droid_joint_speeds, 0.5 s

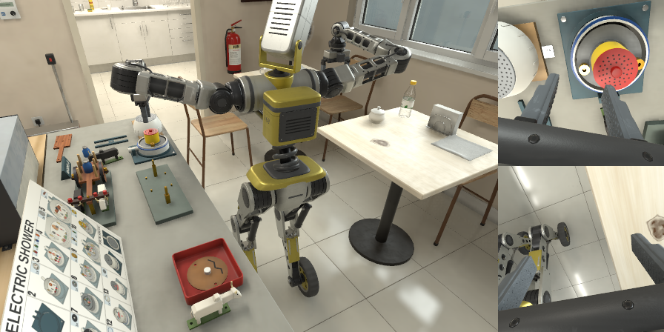R joints 32 103 -9 119 -68 105 -153, 288 -403 241, 0 0 -100, 0 -100 0, 110. L joints -3 109 -3 104 107 -80 -92, 356 464 144, 0 0 -100, -97 24 0, 50. Torso joints 390. Base. Camera -966 480 697, 79 -29 -54, -34 -94 -1

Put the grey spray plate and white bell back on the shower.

[-0.01, -0.01, 0.02, 0.00, 0.00, 0.01, 0.00, 0.00, -1.20, 0.52, 0.77, -0.83, 0.47, 0.19, -0.32, 0.55, -0.001, 0.000, 0.000, 0.000]
